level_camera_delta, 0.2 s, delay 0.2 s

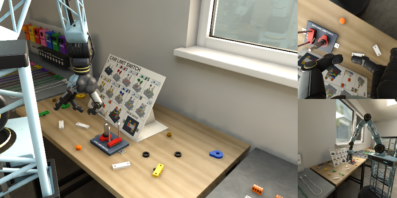R -249 525 959, 1 100 -1, -94 1 35, 22, tips 0 -24 158, 30 123 158, 0 21 159, -30 123 158. Camera 636, 1 43 90, 100 -3 0

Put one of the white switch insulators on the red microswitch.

R403542561500448500499t500501500i500501499m500500502r500502498
